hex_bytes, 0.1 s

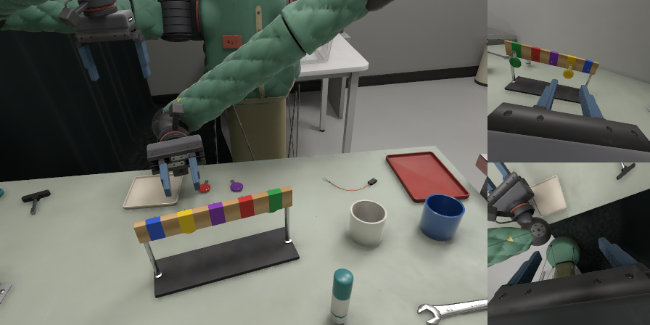R -293 229 705, 0 100 0, -100 0 8, 110. L -149 374 475, 24 10 -96, -97 0 -25, 42. Camera 475, -5 57 82, 100 9 0

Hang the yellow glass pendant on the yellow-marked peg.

done
